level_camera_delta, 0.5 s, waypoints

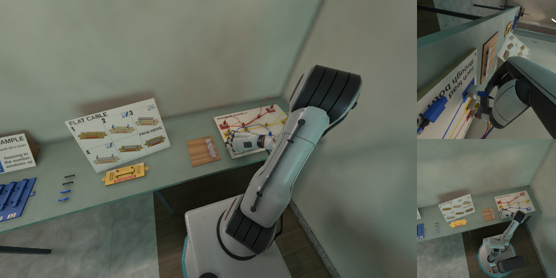R 146 720 579, -26 49 83, -94 9 -34, 2, tips 27 49 155, 26 81 156, 9 64 89, -14 62 80, -31 60 72. Base. Camera 1580, 0 78 62, 100 0 0

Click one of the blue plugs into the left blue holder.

R501507501498500501498t501511495i502490494m500500500r500500499l501500500 B500500500
